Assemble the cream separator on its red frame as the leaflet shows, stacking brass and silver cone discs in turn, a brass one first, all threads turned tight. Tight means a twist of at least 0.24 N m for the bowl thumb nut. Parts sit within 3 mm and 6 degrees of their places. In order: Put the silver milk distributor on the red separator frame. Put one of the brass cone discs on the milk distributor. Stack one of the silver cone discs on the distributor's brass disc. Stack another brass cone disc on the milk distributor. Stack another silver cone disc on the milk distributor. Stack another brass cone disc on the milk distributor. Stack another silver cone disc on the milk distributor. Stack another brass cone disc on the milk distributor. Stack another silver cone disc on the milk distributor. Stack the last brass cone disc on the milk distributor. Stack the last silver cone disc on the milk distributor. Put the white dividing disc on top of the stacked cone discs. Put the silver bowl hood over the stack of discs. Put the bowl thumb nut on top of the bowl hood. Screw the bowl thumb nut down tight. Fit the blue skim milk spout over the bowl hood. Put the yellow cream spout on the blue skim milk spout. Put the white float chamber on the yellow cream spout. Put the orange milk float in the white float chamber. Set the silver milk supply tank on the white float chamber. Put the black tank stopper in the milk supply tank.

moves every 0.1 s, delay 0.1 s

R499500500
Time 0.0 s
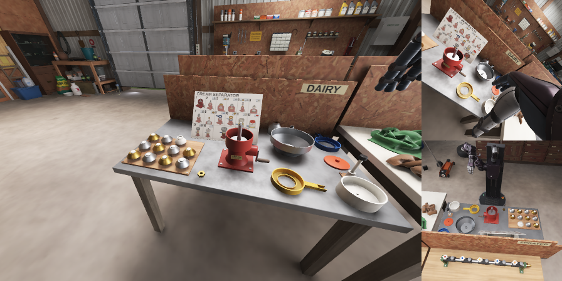C533 R573513300500600500531500595080t513490603i518589604m503590605r489590602l476588586e583494218 E518533

hold
Ri501500500r500491501l500498501
Rm501500500r500464495l502480506
Ri502500500m502500500r502446473l505455497
Rr502456456l506448473
Rl504466460
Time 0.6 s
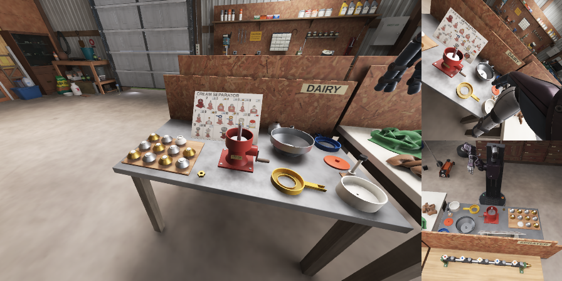C533 R573513300500600500531500595080t513490603i519589604m505590605r490543588l479555589e583494218 E518533

hold
Rl500500488
Rr500500498l501500498
R499498500r500500498l500500498
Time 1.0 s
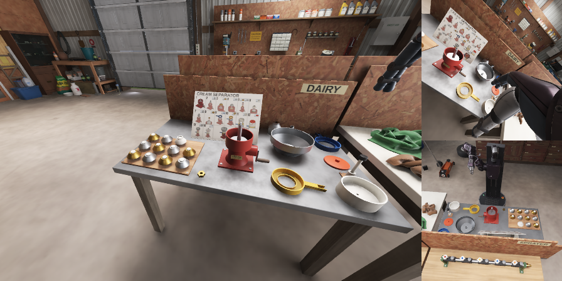C533 R573513300500600500531500595080t513489603i520589604m505590605r491533559l482532553e583494218 E518533

R499495500e500495500
R498490501r500500498l500500499e500489500
R498485501l500501499e501484500
R499480500e501481500
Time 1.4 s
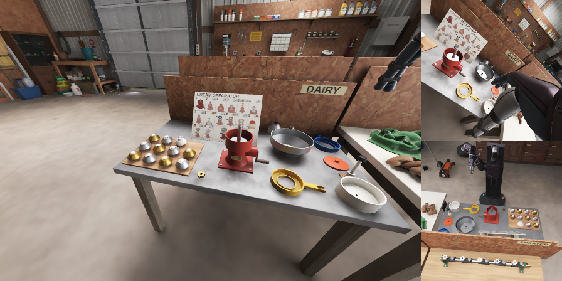C533 R573513301500600500531500595080t513489603i520589604m505590605r491533557l482532551e583494218 E518533

R499476500r500501499e500479500
R499473500e498478501
R499475500e499478501
R499479500e500479500
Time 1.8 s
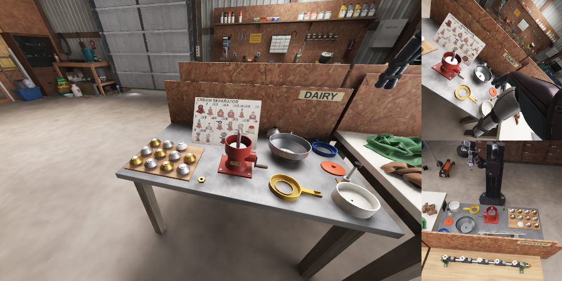C533 R573511301500600500531500595080t513489603i520589604m505590605r491534556l482533550e583492218 E518533

R499480500e501480500
R499479500e500480500
R499480501e500480500
R498479501e500480500
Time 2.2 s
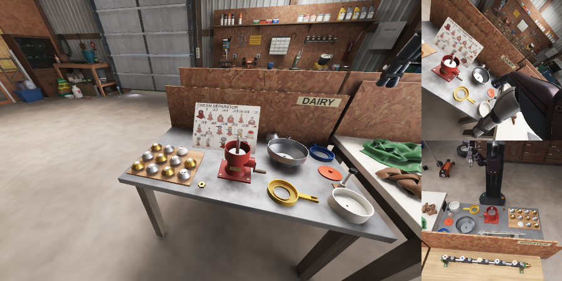C533 R573511300500600500531500595080t513489603i520589604m505590605r491534556l482533550e583493218 E518533

R498480500e501480500
R499479500e501480499
R499480500e501479499
R499479500e501479499
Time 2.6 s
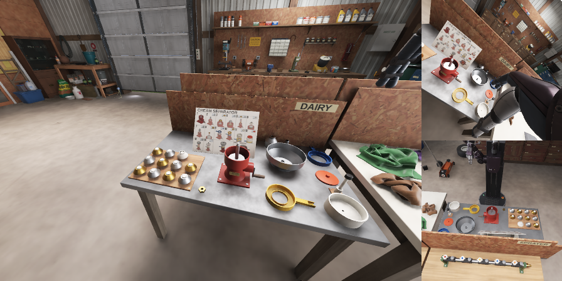C533 R573511301500600500531500595080t513489603i520589604m505590605r491534556l482533550e583493218 E518533

R499478500e500479500
R499478501e500480500
R498481501e501480500
R498480500e501479499
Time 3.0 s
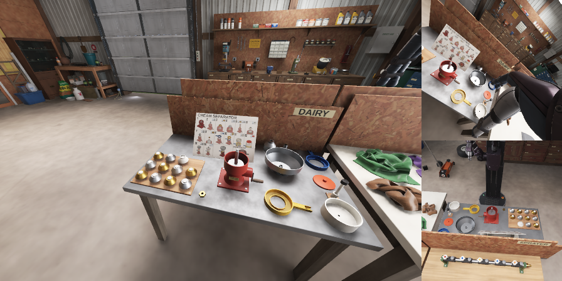C533 R573511301500600500531500595080t513489603i520589604m505590605r491534556l482533550e582493218 E518533

R499479500e501479499
R499478500e500479500
R499479500e500479500
R499479500e501479500
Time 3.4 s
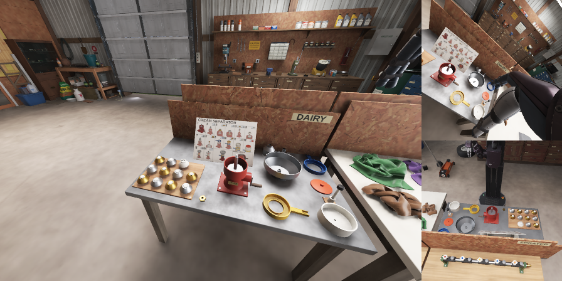C533 R573512301500600500531500595080t513489603i520589604m505590605r491534556l482533550e583493218 E518533

R498481500e502480499
R498485501e502480499
R499489501e502486499
R499494500e501493499
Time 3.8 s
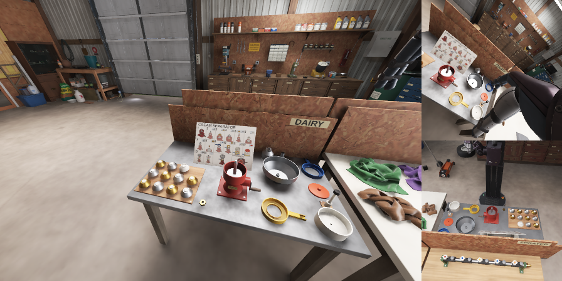C533 R573513301500600500531500595080t513489603i520589604m505590605r491534556l482533550e583493218 E518533

hold
hold
hold
R499499500
R502499499501503501500
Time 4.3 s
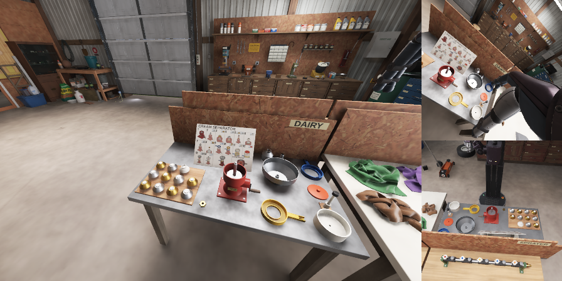C533 R573513300500600500531500595080t513489603i520589604m505590605r491534556l482533550e583494218 E518533

R508498496502506504500
R515498493503510507500
R522499490504514510500
R526499487506518513500
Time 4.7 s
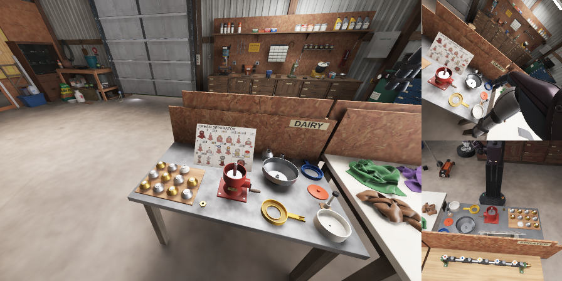C533 R577513299494600503539500592080t513489603i520589604m505590605r491534556l482533550e585495215 E519533

R531501484507521517500
R536503482507525520500
R540507480507527523500
R541512480508529526500
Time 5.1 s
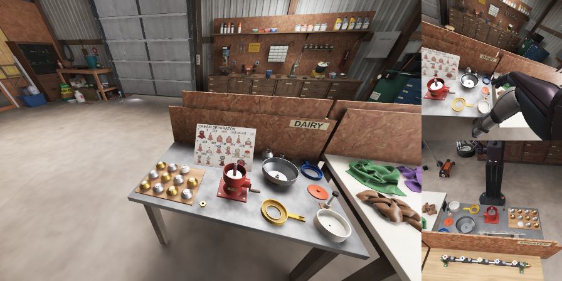C533 R590513293473595518565505576080t513489603i520589604m505590605r491534556l482533550e591501206 E519533

R542519480508531529500
R542526481507532533500
R540533484506532536500e525544481
R537542489504532539500e526550486
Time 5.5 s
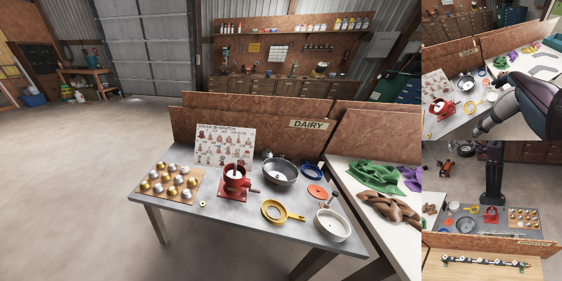C533 R607521285449573546585532543080t513489603i520589604m505590605r491534556l482533550e600514196 E518533

R532552496502530541500e525556491
R523561504499526539500e523558499
R511564513496518532500e519555506
R500562520495509521500e516548514
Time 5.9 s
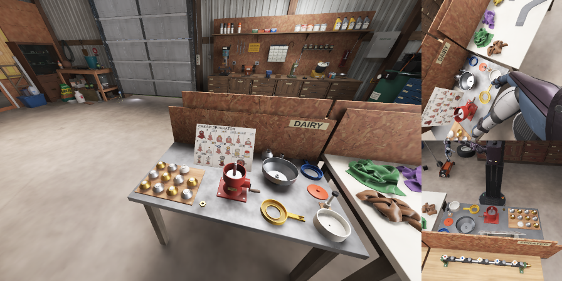C533 R621541284442537573563577511080t513489603i520589604m505590605r491534556l482533550e611538192 E518533

R491557525495500509500e513540519
R484551528497492499500
R478546530498486492500e509529526
R473540531498482488500
